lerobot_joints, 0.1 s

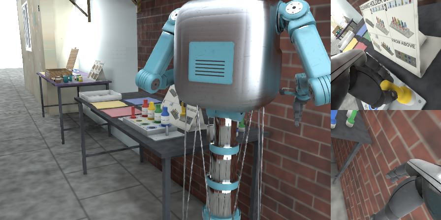R joints -35 28 -7 136 8 -58 16, 250 -240 180, 0 0 -100, 98 18 0, 96, tips 15 -12 123, 21 106 124, 4 106 125. L joints -31 17 3 134 -14 -80 56, 255 356 189, 0 0 -100, -69 -72 0, 15, tips 14 -29 124, 21 -59 126, 4 -59 125. Torso joints 516. Base. Camera -1187 -489 532, 81 54 -22, 56 -83 0
{"right_j1.pos": -35.3, "right_j2.pos": 27.9, "right_j3.pos": -6.6, "right_j4.pos": 135.6, "right_j5.pos": 7.9, "right_j6.pos": -58.1, "right_j7.pos": 16.3, "right_grip.pos": 100, "right_thumb_x.pos": 15.0, "right_thumb_y.pos": -12.0, "right_thumb_z.pos": 123.1, "right_index_x.pos": 21.2, "right_index_y.pos": 105.6, "right_index_z.pos": 124.3, "right_middle_x.pos": 4.0, "right_middle_y.pos": 106.3, "right_middle_z.pos": 125.3, "left_j1.pos": -31.4, "left_j2.pos": 16.8, "left_j3.pos": 3.2, "left_j4.pos": 134.4, "left_j5.pos": -14.2, "left_j6.pos": -79.8, "left_j7.pos": 55.7, "left_grip.pos": 16, "left_thumb_x.pos": 14.2, "left_thumb_y.pos": -29.1, "left_thumb_z.pos": 124.1, "left_index_x.pos": 21.1, "left_index_y.pos": -58.6, "left_index_z.pos": 125.7, "left_middle_x.pos": 3.7, "left_middle_y.pos": -59.4, "left_middle_z.pos": 125.3, "t1.pos": 515.6, "forward.pos": 0.0, "left.pos": 0.0, "turn_left.pos": 0.0}

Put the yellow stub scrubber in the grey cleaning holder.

{"right_j1.pos": -35.2, "right_j2.pos": 27.9, "right_j3.pos": -6.6, "right_j4.pos": 135.7, "right_j5.pos": 7.8, "right_j6.pos": -58.2, "right_j7.pos": 16.3, "right_grip.pos": 100, "right_thumb_x.pos": 15.0, "right_thumb_y.pos": -12.0, "right_thumb_z.pos": 123.1, "right_index_x.pos": 21.2, "right_index_y.pos": 105.6, "right_index_z.pos": 124.3, "right_middle_x.pos": 4.0, "right_middle_y.pos": 106.3, "right_middle_z.pos": 125.3, "left_j1.pos": -37.2, "left_j2.pos": 17.5, "left_j3.pos": 9.7, "left_j4.pos": 136.3, "left_j5.pos": -10.9, "left_j6.pos": -77.8, "left_j7.pos": 57.5, "left_grip.pos": 0, "left_thumb_x.pos": 15.3, "left_thumb_y.pos": -36.1, "left_thumb_z.pos": 123.1, "left_index_x.pos": 21.2, "left_index_y.pos": -53.6, "left_index_z.pos": 124.6, "left_middle_x.pos": 3.9, "left_middle_y.pos": -58.0, "left_middle_z.pos": 124.9, "t1.pos": 515.5, "forward.pos": 0.0, "left.pos": 0.0, "turn_left.pos": 0.0}
